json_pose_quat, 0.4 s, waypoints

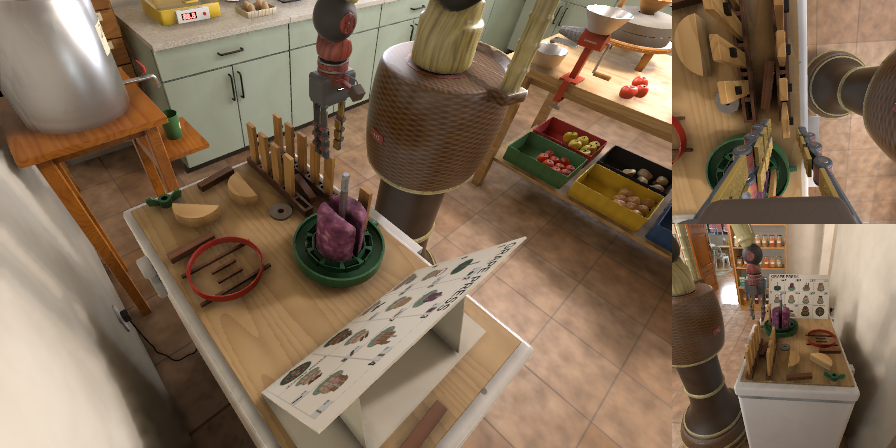R 402 82 185, -1 1 -100, -98 -22 1, 34. Base. Camera 746 709 674, -35 -58 -73, -88 46 6
{"arm": {"position": [0.402, 0.082, 0.185], "rotation": [0.003, -0.780, 0.625, 0.008], "gripper": 0.034}, "base": [0.000, 0.000, 0.000]}

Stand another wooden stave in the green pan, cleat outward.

{"arm": {"position": [0.403, 0.078, 0.152], "rotation": [-0.005, -0.781, 0.624, 0.003]}}
